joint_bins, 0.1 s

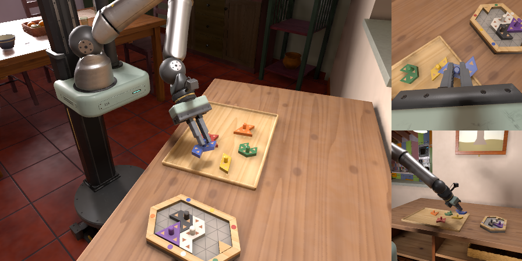R joints 121 -55 115 126 137 31 87, 596 15 104, 70 -15 -70, -21 -98 0, 12. Torso joints 480. Base. Camera 1028 -481 593, -56 60 -57, 73 68 0

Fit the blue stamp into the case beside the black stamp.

136 131 135 121 125 111 137 0 128 128 128 128
